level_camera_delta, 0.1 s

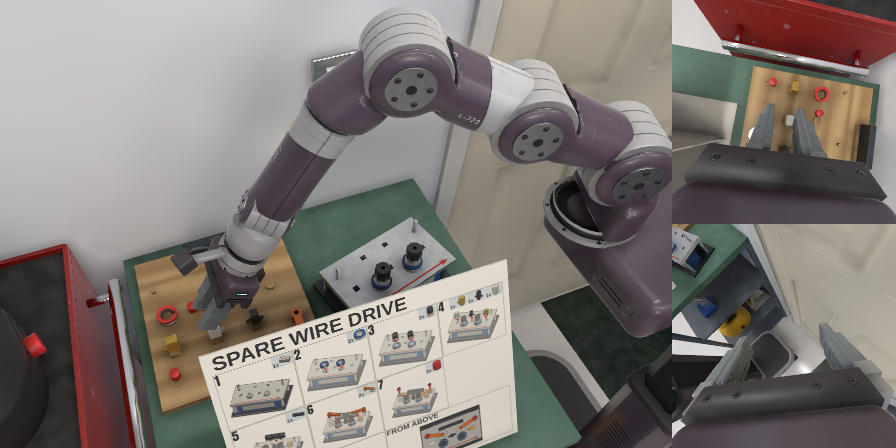R 678 696 860, -66 74 9, 23 9 97, 94. L -196 754 442, -48 86 -19, -35 0 94, 28. Base. Camera 884, 0 77 63, 100 0 0

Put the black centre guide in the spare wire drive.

R500500500 L509504475488492491500 B500500500
